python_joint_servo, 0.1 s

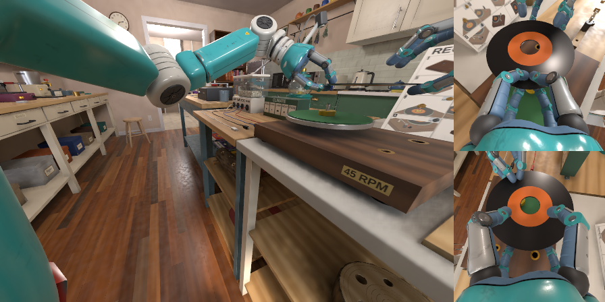R joints 84 34 -53 68 -80 61 -72, 615 1 173, 21 72 -66, 54 -65 -54, 76, tips 0 -45 123, 44 0 123, 0 45 123, -45 0 123. L joints 66 36 -23 67 -82 79 -95, 621 131 160, 15 -83 -54, -63 -50 59, 7, tips 0 9 123, 10 0 123, 0 -12 123, -11 0 123. Torso joints 349. Base. Head 40 23. Camera 152 60 154, 70 59 -40, 64 -76 0
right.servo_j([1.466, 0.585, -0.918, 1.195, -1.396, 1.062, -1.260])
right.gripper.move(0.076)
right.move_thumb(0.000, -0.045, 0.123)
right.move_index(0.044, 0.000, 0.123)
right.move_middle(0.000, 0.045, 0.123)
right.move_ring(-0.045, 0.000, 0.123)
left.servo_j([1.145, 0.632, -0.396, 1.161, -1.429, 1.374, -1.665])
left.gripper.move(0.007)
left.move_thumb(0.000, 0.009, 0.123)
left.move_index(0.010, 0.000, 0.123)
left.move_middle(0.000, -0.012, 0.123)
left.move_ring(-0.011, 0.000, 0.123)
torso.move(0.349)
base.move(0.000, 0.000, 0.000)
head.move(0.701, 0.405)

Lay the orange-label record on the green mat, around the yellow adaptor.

right.servo_j([1.465, 0.585, -0.918, 1.193, -1.395, 1.062, -1.264])
right.gripper.move(0.074)
right.move_index(0.045, 0.000, 0.123)
right.move_middle(0.000, 0.043, 0.123)
left.servo_j([1.149, 0.630, -0.400, 1.157, -1.432, 1.374, -1.664])
left.gripper.move(0.000)
left.move_thumb(0.000, 0.007, 0.122)
left.move_index(0.006, -0.002, 0.121)
left.move_middle(-0.001, -0.004, 0.119)
left.move_ring(-0.004, -0.002, 0.119)
base.move(0.002, 0.003, -0.044)
head.move(0.700, 0.405)
